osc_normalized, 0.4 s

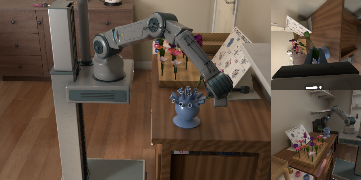R 531 -339 237, 18 80 -58, 6 -59 -80, 20. Base. Camera 259 -1597 889, -4 89 -45, 100 4 0

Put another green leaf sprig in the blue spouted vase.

[-0.001, 0.051, -0.120, 0.000, 0.000, 0.000, 0.80, 0.000, 0.000, 0.000]
